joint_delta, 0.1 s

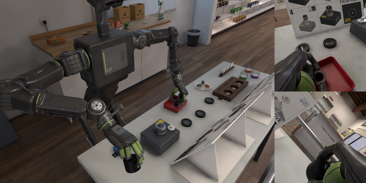R joints 105 69 -119 120 -160 47 -106, 541 -297 168, 44 -13 -89, 89 18 41, 45, tips 15 15 124, 23 75 125, 6 77 126, -10 43 56, -22 42 51. L joints 0 86 -39 130 30 -22 81, 345 240 23, 0 -49 -87, -100 2 -1, 18, tips 17 -24 107, 18 -68 108, 6 -45 62, -10 -42 56, -22 -42 51. Torso joints 449. Base. Camera 871 -567 734, -61 57 -55, 70 72 -3

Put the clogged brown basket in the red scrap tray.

R500500500500500500500485t502529493i499487497m500484495r500500500l500500500 L500500500500500500500502t500502500i500498500m500500500r500500500l500500500 B500500500
